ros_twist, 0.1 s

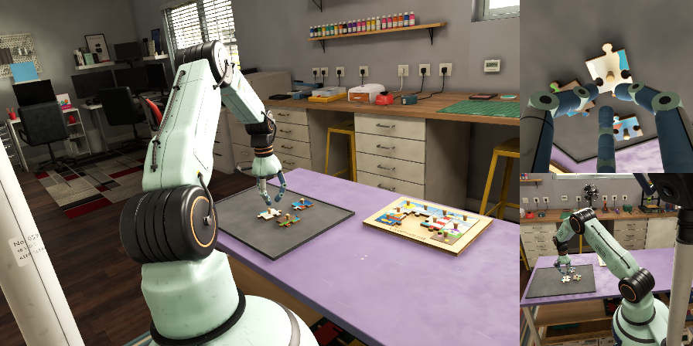R 262 -512 889, -3 1 -100, 36 -93 -2, 22, tips 0 -19 147, 16 10 146, -16 9 146. Base. Camera -530 262 1379, 69 -64 -34, -71 -69 -13

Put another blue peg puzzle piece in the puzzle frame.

twist: {linear: {x: 0.017, y: 0.006, z: -0.013}, angular: {x: 0.00, y: 0.00, z: 0.00}}
gripper: {position: 0.021}
thumb: {thumb_x: 0.000, thumb_y: 0.000, thumb_z: 0.000}
index: {index_x: 0.000, index_y: 0.000, index_z: 0.000}
middle: {middle_x: 0.000, middle_y: 0.000, middle_z: 0.000}
cmd_vel: {linear: {x: 0.000, y: 0.000}, angular: {z: 0.00}}
